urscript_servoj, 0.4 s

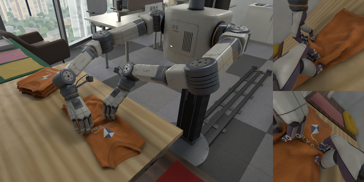R joints 78 15 -89 44 -60 63 110, 670 -46 816, 0 3 -100, 5 100 3, 6, tips 16 42 121, 21 62 124, 4 63 124, -12 60 122, -27 62 109. L joints 86 13 -107 100 42 -74 98, 540 -42 817, 4 0 -100, -100 5 -4, 3, tips 16 -42 121, 21 -59 124, 4 -62 124, -12 -60 122, -28 -61 109. Torso joints 631. Base. Camera 897 537 1387, -55 -63 -55, -75 66 0
servoj([1.3644, 0.2677, -1.5539, 0.7757, -1.0412, 1.0915, 1.9257]) # right
rq_move(239) # right
set_thumb([0.016, 0.042, 0.121]) # right
set_index([0.021, 0.062, 0.124]) # right
set_middle([0.004, 0.063, 0.124]) # right
set_ring([-0.012, 0.060, 0.122]) # right
set_little([-0.027, 0.062, 0.109]) # right
servoj([1.5060, 0.2303, -1.8682, 1.7525, 0.7379, -1.2970, 1.7072]) # left
rq_move(246) # left
set_thumb([0.016, -0.042, 0.121]) # left
set_index([0.021, -0.059, 0.124]) # left
set_middle([0.004, -0.062, 0.124]) # left
set_ring([-0.012, -0.060, 0.122]) # left
set_little([-0.028, -0.061, 0.109]) # left
set_torso([0.631])
set_base([0.000, 0.000, 0.0000])

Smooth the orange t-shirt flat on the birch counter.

servoj([1.3631, 0.2635, -1.5537, 0.7666, -1.0409, 1.0937, 1.9215]) # right
rq_move(255) # right
set_thumb([0.016, 0.050, 0.119]) # right
set_index([0.021, 0.055, 0.122]) # right
set_middle([0.005, 0.060, 0.124]) # right
set_ring([-0.012, 0.059, 0.122]) # right
servoj([1.5037, 0.2290, -1.8679, 1.7413, 0.7423, -1.2898, 1.6996]) # left
rq_move(255) # left
set_thumb([0.016, -0.051, 0.119]) # left
set_index([0.020, -0.052, 0.123]) # left
set_middle([0.004, -0.057, 0.124]) # left
set_ring([-0.012, -0.055, 0.121]) # left
set_little([-0.027, -0.058, 0.109]) # left
